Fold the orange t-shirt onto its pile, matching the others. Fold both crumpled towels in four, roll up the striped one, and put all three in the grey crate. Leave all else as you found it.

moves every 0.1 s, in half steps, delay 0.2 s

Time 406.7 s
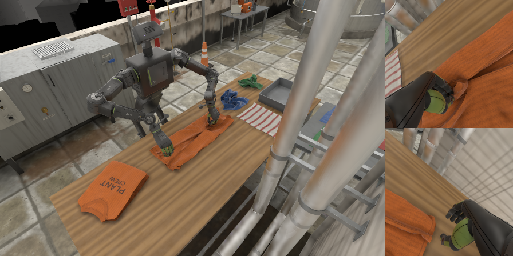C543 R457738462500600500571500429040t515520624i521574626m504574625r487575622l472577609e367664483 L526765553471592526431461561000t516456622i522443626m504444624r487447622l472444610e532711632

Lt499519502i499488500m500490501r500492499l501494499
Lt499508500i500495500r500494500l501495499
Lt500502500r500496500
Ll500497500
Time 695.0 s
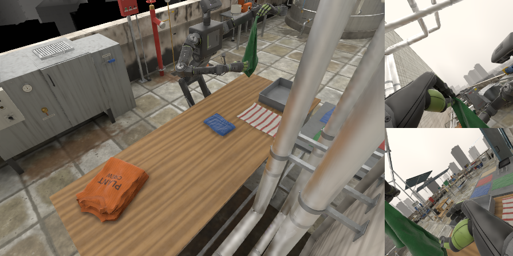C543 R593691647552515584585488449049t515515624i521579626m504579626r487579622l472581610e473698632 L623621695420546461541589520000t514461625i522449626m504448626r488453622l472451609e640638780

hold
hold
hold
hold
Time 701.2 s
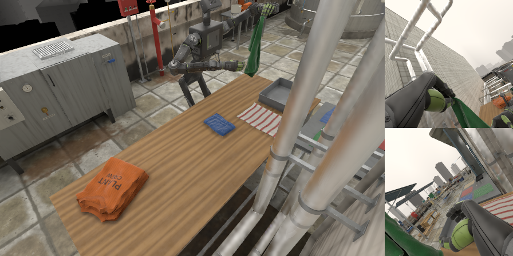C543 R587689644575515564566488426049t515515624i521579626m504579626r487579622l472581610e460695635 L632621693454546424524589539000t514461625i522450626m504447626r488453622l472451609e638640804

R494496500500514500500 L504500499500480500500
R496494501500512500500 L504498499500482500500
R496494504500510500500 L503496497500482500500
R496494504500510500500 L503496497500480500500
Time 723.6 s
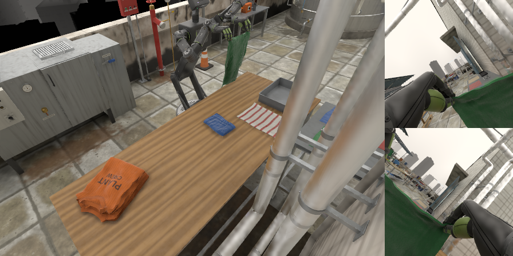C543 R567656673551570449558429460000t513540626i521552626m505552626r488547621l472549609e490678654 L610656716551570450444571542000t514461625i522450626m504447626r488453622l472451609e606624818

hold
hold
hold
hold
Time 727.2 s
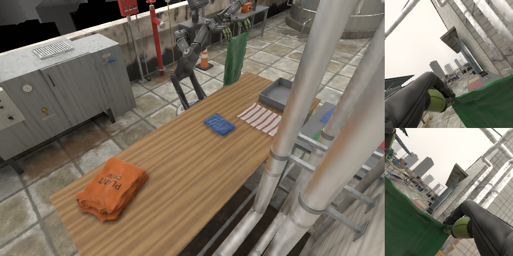C543 R567656674551570450558429460000t513540626i521552626m505552626r488547621l472549609e490678654 L610656716551570450444571542000t514461625i522450626m504447626r488453622l472451609e606624818

hold
hold
hold
hold
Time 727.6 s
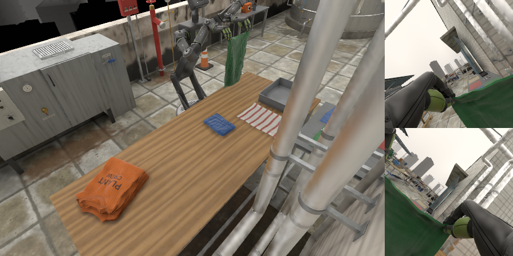C543 R567656674551570450558429460000t513540626i521552626m505552626r488547621l472549609e490678654 L610656716551570450444571542000t514461625i522450626m504447626r488453622l472451609e606624818

hold
hold
hold
hold
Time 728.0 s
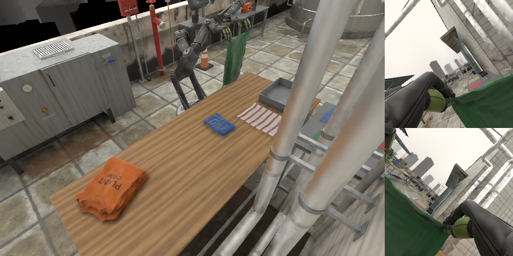C543 R567656674551570450558429460000t513540626i521552626m505552626r488547621l472549609e490678654 L610656716551570450444571542000t514461625i522450626m504447626r488453622l472451609e606624818

hold
hold
hold
hold
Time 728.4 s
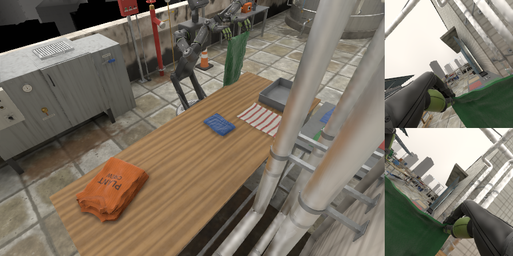C543 R567656674551570450558429460000t513540626i521552626m505552626r488547621l472549609e490678654 L610656716551570450444571542000t514461625i522450626m504447626r488453622l472451609e606624818

hold
hold
hold
hold
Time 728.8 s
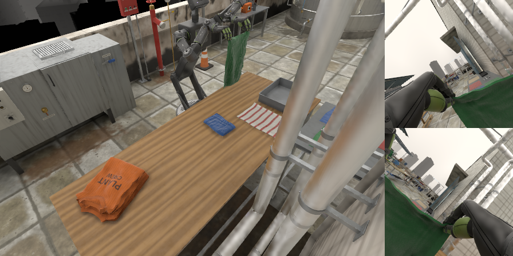C543 R567656674551570450558429460000t513540626i521552626m505552626r488547621l472549609e490678654 L610656716551570450444571542000t514461625i522450626m504447626r488453622l472451609e606624818

hold
hold
hold
hold
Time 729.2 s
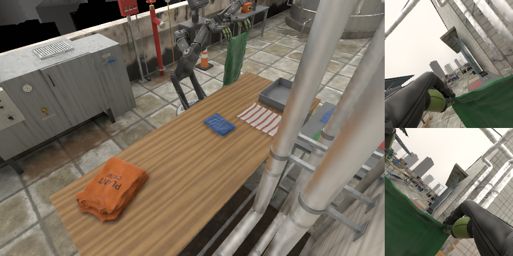C543 R567656674551570450558429460000t513540626i521552626m505552626r488547621l472549609e490678654 L610656716551570450444571542000t514461625i522450626m504447626r488453622l472451609e606624818

hold
hold
hold
hold
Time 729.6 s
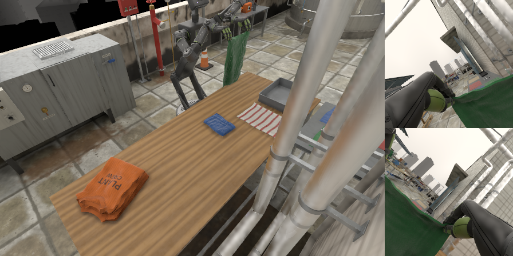C543 R567656674551570450558429460000t513540626i521552626m505552626r488547621l472549609e490678654 L610656716551570450444571542000t514461625i522450626m504447626r488453622l472451609e606624818

hold
hold
hold
hold
hold
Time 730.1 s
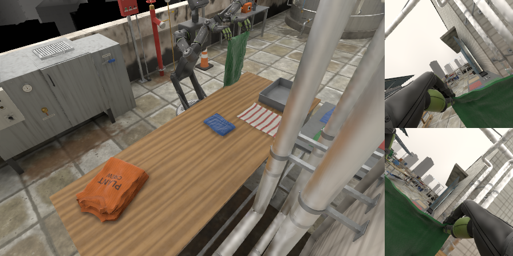C543 R567656674551570450558429460000t513540626i521552626m505552626r488547621l472549609e490678654 L610656716551570450444571542000t514461625i522450626m504447626r488453622l472451609e606624818

hold
hold
hold
hold
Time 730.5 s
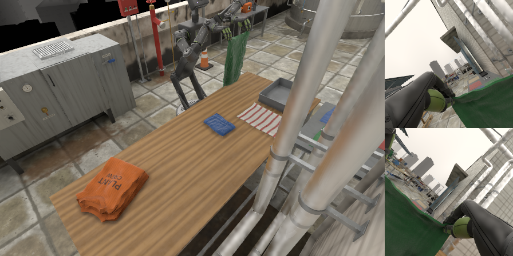C543 R567656674551570450558429460000t513540626i521552626m505552626r488547621l472549609e490678654 L610656716551570450444571542000t514461625i522450626m504447626r488453622l472451609e606624818

hold
R492508508501500501500 L492508511501500501500
R486518517504500504500 L487518518504500504500
R484530521506500506500 L484530521506500506500
R487538518507500507500 L487538518507502507500
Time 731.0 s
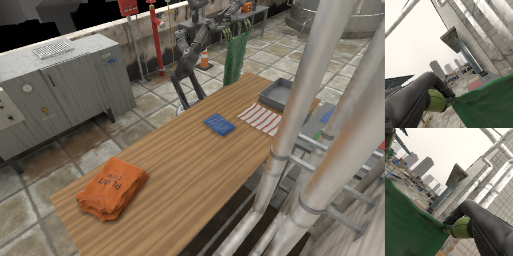C543 R566658675550571450558430459000t513540626i521552626m505552626r488547621l472549609e490679655 L609657717550571450443571542000t514461625i522450626m504447626r488453622l472451609e606625819

R496542507507502507500 L496542507507500507500
R507540496506502506500 L506540494506500506500e508508486
R520540480504500504500 L518538482504500504500e510510479
R525536469504500504500 L527536470504500504500e513514473
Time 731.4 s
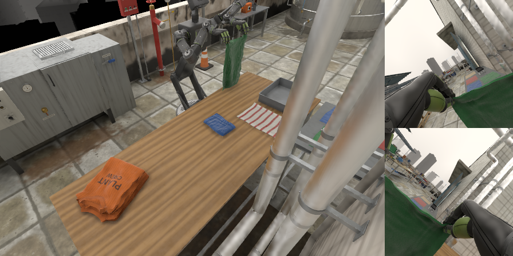C543 R565666677547575453561435455000t513540626i521552626m505552626r488547621l472549609e490683655 L608666720547575453440566546000t514461625i522450626m504447626r488453622l472451609e608627817

R528536466 L530534467e514516472
R530534467503500503500 L528532469503500503500e513518473
R528530469 L527532470e513518473
R527530470501500501500 L528530472501500501500e510516473
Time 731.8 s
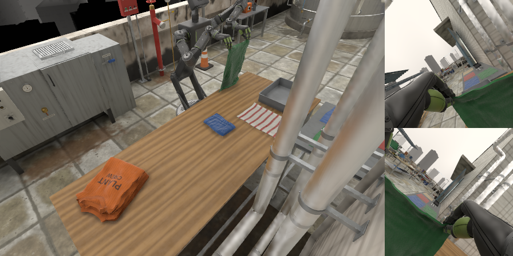C543 R570674672544578455563438454000t513540626i521552626m505552626r488547621l472549609e488688655 L613674715545577455438563547000t514461625i522450626m504447626r488453622l472451609e610630813

R527530470501500501500 L530526470501500501500e508516472
R530530470501498501500 L530528470503500503500e508518472
R530526470501498501500 L528526469e508516472
R530526467501500501500 L530526467501500501500
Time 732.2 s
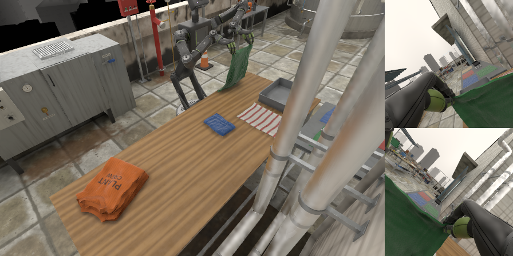C543 R578682664543580457564440453000t513540626i521552626m505552626r488547621l472549609e486692656 L621682707543579457437561549000t514461625i522449626m504447626r488453622l472451609e613634806

R530528467501500501500 L530526467e513530473
R531528469501500501500 L531526469501500501500e516538479
R530526470501500501500 L531524469
R530524470 L531524469501500501500
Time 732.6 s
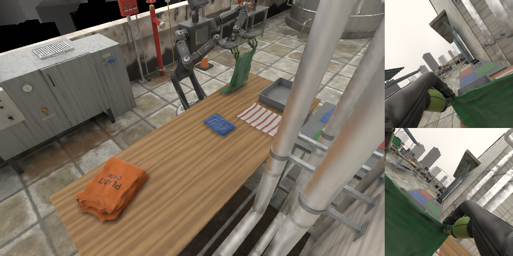C543 R585689657542581458565442452000t513540626i521552626m505552626r488547621l472549609e487695657 L628688699542581458436559550000t514461625i522449626m504447626r488453622l472451609e616640800

R528524469 L528524469
R530526467500500500500e510502504 L528526469
R530526467 L531526469500500500500
R531524469501500499500 L531524469
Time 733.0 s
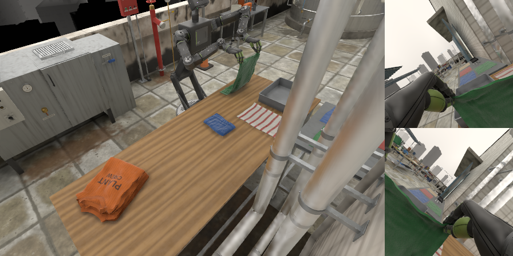C543 R593695650541581459566443452000t513540626i521552626m505552626r488547621l472549609e489696658 L636694692541582459436558550000t514461625i522449626m504447626r488453622l472451609e617645794

R530526470 L531524469e499518467
R528524469500500500500 L530524467e497518466
R528524469 L530524467499500501500e497522466
R531522469500500500500 L530524467e497526466
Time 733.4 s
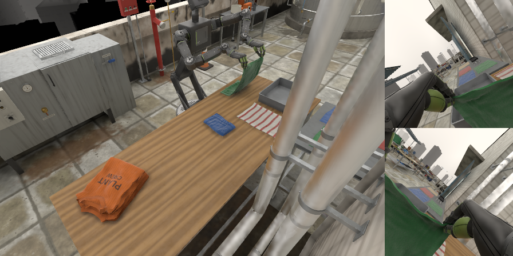C543 R599700643541582460566443451000t513540626i521552626m505552626r488547621l472549609e491697659 L642700686541582460435557551000t514461625i522449626m504447626r488453622l472451609e617648789

R531522469 L531524469500500500500e496526465
R531522469 L531522469e494526463
R530524467500500500500 L531522469500500500500e491524463
R530522467 L531522469
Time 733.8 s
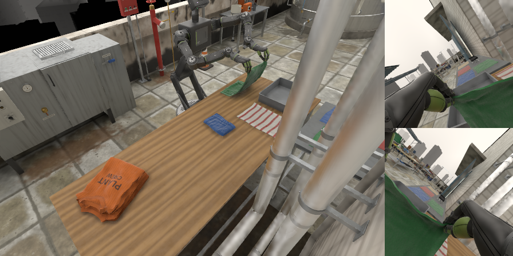C543 R607707635540582460566444451000t513540626i521552626m505552626r488547621l472549609e497697662 L650707678540582460435557551000t514461625i522449626m504447626r488453622l472451609e616654781

R531522469 L531522469500500500500
R530520470 L530520467
R523516475 L524516473
R516510482500500500500 L517510483
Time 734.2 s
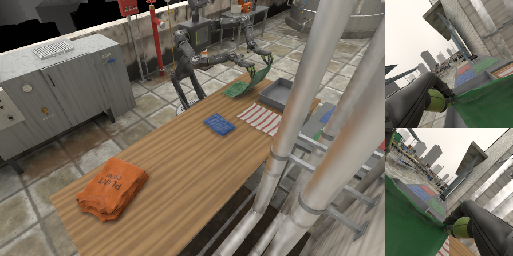C543 R614712628540583460567444451000t513540626i521552626m505552626r488547621l472549609e502697664 L657712671540583460435556551000t514461625i522449626m504447626r488453622l472451609e614658775

R507502493 L507502493
hold
hold
R496498501
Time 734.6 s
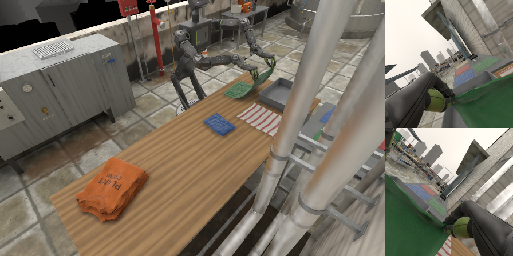C543 R619715624540583460567444450000t513540626i521552626m505552626r488547621l472549609e507696666 L661715666540583460435556551000t514461625i522449626m504447626r488453622l472451609e613663770

hold
hold
L499500501
hold
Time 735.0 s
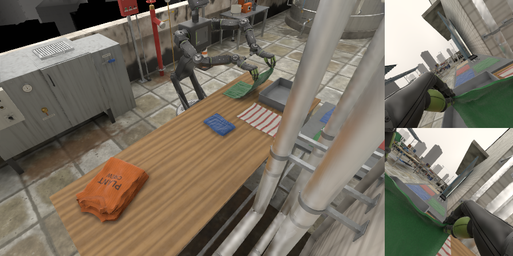C543 R618715624540583460567444450000t513540626i521552626m505552626r488547621l472549609e507696666 L661714667540582460435556551000t514461625i522449626m504447626r488453622l472451609e613663770

hold
hold
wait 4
R490502507 L490504507
R482510510 L480510514
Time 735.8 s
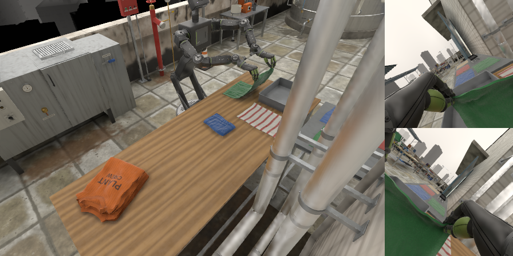C543 R618715624540583460567444450000t513540626i521552626m505552626r488547621l472549609e507696666 L661715666540582460435556551000t514461625i522449626m504447626r488453622l472451609e613663770

R472518514 L467518518e504502510
R465524516 L462522521e504502510
R463528520 L460526523e506510508
R465530521 L460528525e507514513
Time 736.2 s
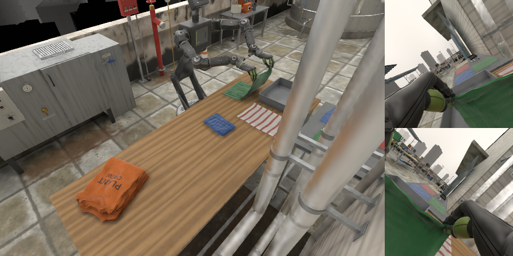C543 R614718626540583460567444451000t513540626i521552626m505552626r488547621l472549609e501701665 L657718669540582460435556551000t514461625i522449626m504447626r488453622l472451609e614663773

R466530523 L463528525e507516513
R467530524 L465530527e506516508
R469530525 L465530527e504514507
R466532525e470520499 L466532528e504516507
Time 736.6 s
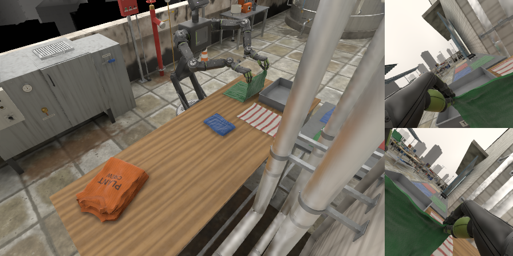C543 R607725630540583460566444450000t513540626i521552626m505552626r488547621l472549609e493707664 L649725674540582460435556551000t514461625i522449626m504447626r488453622l472451609e616666776

R467532527 L467532527e504520507
R469532525 L467532527e503516506
R469534528 L469534528
R467534527 L469534528
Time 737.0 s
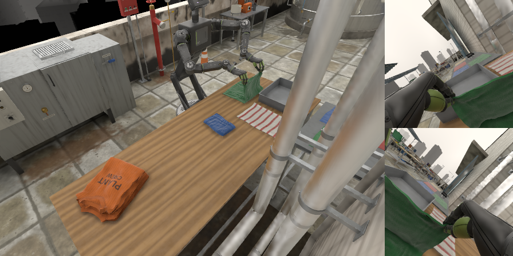C543 R600732636540582460566444450000t513540626i521552626m505552626r488547621l472549609e487712664 L641732680540582460435556551000t514461625i522449626m504447626r488453622l472451609e617669778

R469532525 L467532527
R469534525 L467532527
R469534525 L467532527e503542514
R469534525 L469532525e503538514
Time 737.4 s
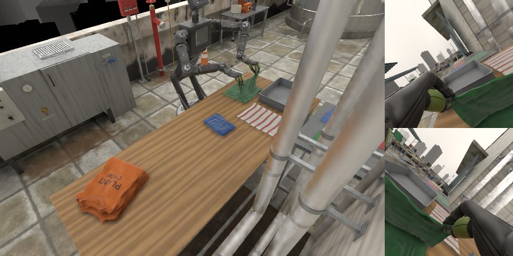C543 R593740641540583460566444450000t513540626i521552626m505552626r488547621l472549609e480717666 L635740686540582460435556551000t514461625i522449626m504447626r488453622l472451609e618674780

R469532525 L470534527
R467534527 L467536527
R469530525 L466530525
R469534525e476512510 L466532525
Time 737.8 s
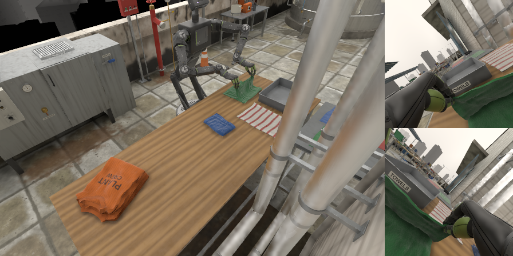C543 R588747646540583460566444450000t513540626i521552626m505552626r488547621l472549609e475721668 L629747691540583460435556551000t514461625i522449626m504447626r488453622l472451609e618680782

R467536524 L469534525
R470534524 L469534525
R470534524 L467534527
R470532524 L469532525
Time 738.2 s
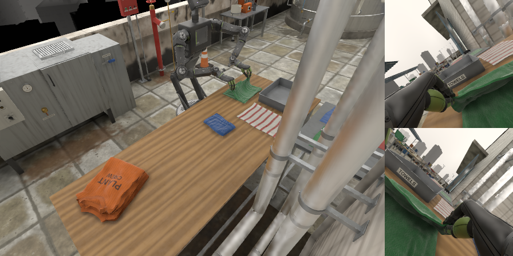C543 R581754651540583460566444450000t513540626i521552626m505552626r488547621l472549609e469724670 L622754696540582460435556551000t514461625i522449626m504447626r488453622l472451609e617686783

R475526520 L475526520
R483518514 L480518514e496528510
R490508507 L489508508
hold
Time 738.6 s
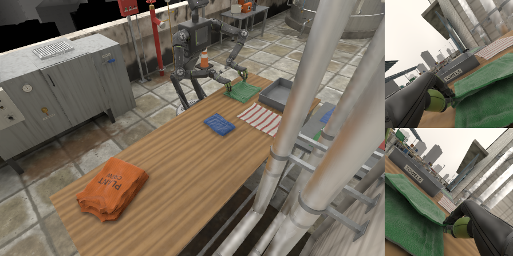C543 R575762656540582460566444450000t513540626i521552626m505552626r488547621l472549609e464728674 L616762701540582460435556551000t514461625i522449626m504447626r488453622l472451609e616692783

hold
hold
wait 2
R496500504 L496502504
R493504507 L492506508
